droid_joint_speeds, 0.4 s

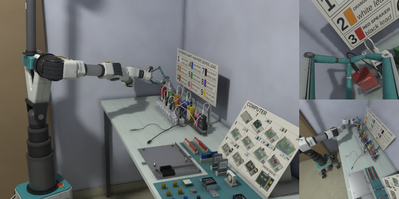R joints 87 -1 -119 44 17 -61 -92, 968 -36 150, 92 -32 -24, -34 -31 -89, 2, tips 0 -4 167, 8 6 168, -7 3 166. Torso joints 293. Base. Camera -624 -1906 796, 58 76 -31, 80 -60 1

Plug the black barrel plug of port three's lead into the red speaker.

[-0.02, 0.02, -0.01, 0.03, -0.05, -0.02, 0.06, 1.00, 0.000, 0.000, 0.000, 0.000, 0.000, 0.000, 0.000, 0.000, 0.000, 0.000, 0.000, 0.000, 0.000]
